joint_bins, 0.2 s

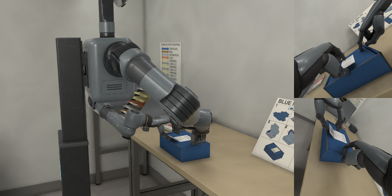R joints 25 66 -66 125 47 -26 1, 418 -77 867, 6 15 -99, 40 90 16, 0, tips 35 77 94, 30 111 119, 6 40 65, -13 38 59. L joints -6 38 -73 117 -69 -77 98, 359 62 899, 57 7 -82, -81 -9 -57, 29, tips 17 -24 124, 26 -70 124, 6 -69 124, -15 -69 121. Torso joints 738. Base. Camera -170 -1299 1344, 28 94 -18, 96 -29 -2

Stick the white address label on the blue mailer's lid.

128 128 128 128 128 128 128 0 128 128 128 128 128 128 128 128 128 128 128 128 129 128 129 128 129 129 128 50 128 126 128 128 130 128 128 130 128 128 130 128 128 128 128 128
